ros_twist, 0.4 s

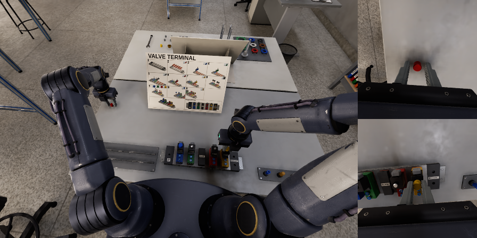R 323 -172 112, 0 -1 -100, -1 -100 1, 17. L 577 453 14, 0 0 -100, -1 -100 0, 32. Base. Head 6 57. Camera 43 8 738, 54 5 -84, 10 -100 0

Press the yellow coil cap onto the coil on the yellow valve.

right_twist: {linear: {x: -0.001, y: -0.001, z: -0.019}, angular: {x: 0.00, y: 0.00, z: 0.00}}
right_gripper: {position: 0.000}
left_twist: {linear: {x: 0.000, y: 0.001, z: 0.000}, angular: {x: 0.00, y: 0.00, z: 0.00}}
left_gripper: {position: 0.032}
cmd_vel: {linear: {x: 0.000, y: 0.000}, angular: {z: 0.000}}
head: {pan: 0.00, tilt: 0.00}
